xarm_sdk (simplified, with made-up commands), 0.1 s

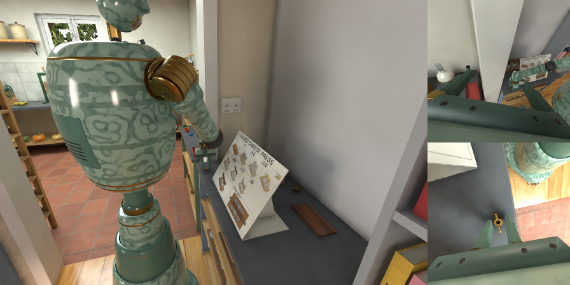R 437 -45 21, -1 -2 -100, -74 67 0, 27. L 464 301 571, 40 -80 -45, -91 -40 -10, 110. Base. Camera -392 -657 593, 77 51 -38, 55 -83 -1
right.set_servo_cartesian([436.8, -45.3, 21.0, -179.9, -1.1, -132.0])
right.set_gripper_position(210)
left.set_servo_cartesian([464.1, 300.8, 570.8, -167.2, -62.7, -77.9])
left.set_gripper_position(850)
base.move(0.0, 0.0, 0.0)

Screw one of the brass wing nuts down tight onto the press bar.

right.set_servo_cartesian([437.1, -45.1, 13.5, -179.9, -1.0, -132.1])
left.set_servo_cartesian([464.0, 301.0, 570.8, -167.1, -62.7, -77.9])
